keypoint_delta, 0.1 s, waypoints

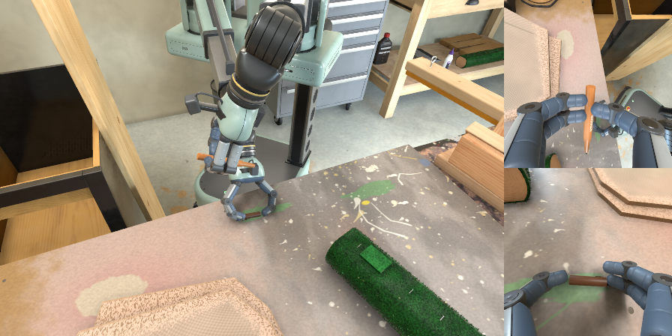R -1 646 499, 12 70 -71, -94 -15 -30, 48, tips 0 -36 132, 12 27 132, -12 33 137. L -71 394 430, -40 92 3, -16 -11 98, 4, tips 0 12 129, 12 -9 131, -12 -9 131. Camera 657, 0 69 72, 100 0 0

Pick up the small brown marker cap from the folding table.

R499503499511501503492498497t500497503i500508503m500505507 L500500500501502494499500503t500483487i500513492m500513492
